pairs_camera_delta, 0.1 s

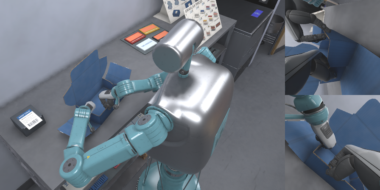R -194 63 1260, -8 66 75, -87 -41 26, 0, tips 15 31 123, 20 43 123, 3 44 123. L -314 95 1272, -52 32 79, -45 69 -57, 0, tips 10 -39 124, 20 -50 125, 5 -52 124. Base. Camera 1040, 2 -68 -73

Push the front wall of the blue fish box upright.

R: position x=-4 y=+0 z=+2 rotation rx=+0.0 ry=-0.2 rz=-0.2 thumb thumb_x=+5 thumb_y=+26 thumb_z=-10 index index_x=-1 index_y=-14 index_z=-7 middle middle_x=+1 middle_y=-5 middle_z=-3 | L: position x=-1 y=+10 z=+5 rotation rx=-1.0 ry=+0.2 rz=-0.2 thumb thumb_x=+8 thumb_y=-29 thumb_z=-12 index index_x=-1 index_y=+20 index_z=-10 middle middle_x=+0 middle_y=+8 middle_z=-4 | base forward=+0 left=+0 turn_left=+0.0
